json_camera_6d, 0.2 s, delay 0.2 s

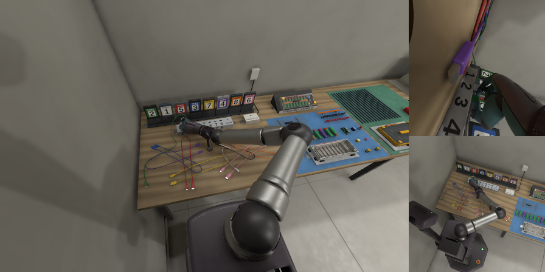R -103 -77 961, -30 -53 80, -95 14 -27, 4, tips 14 34 106, 18 60 110, 6 45 62, -10 44 55, -22 42 51. Base. Camera 763, 0 -61 -79
{"arm": {"position": [-0.103, -0.077, 0.961], "rotation": [-0.033, 0.840, 0.542, -0.953, 0.138, -0.271], "gripper": 0.004, "thumb": [0.014, 0.034, 0.106], "index": [0.018, 0.060, 0.110], "middle": [0.006, 0.045, 0.062], "ring": [-0.010, 0.044, 0.055], "little": [-0.022, 0.042, 0.051]}, "base": [0.000, 0.000, 0.000]}

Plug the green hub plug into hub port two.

{"arm": {"position": [-0.102, -0.069, 0.971], "rotation": [-0.065, 0.861, 0.504, -0.947, 0.106, -0.303], "gripper": 0.000, "thumb": [0.020, 0.056, 0.092], "index": [0.024, 0.036, 0.092], "middle": [0.006, 0.045, 0.062], "ring": [-0.010, 0.044, 0.055], "little": [-0.022, 0.042, 0.051]}, "base": [0.000, 0.000, 0.000]}
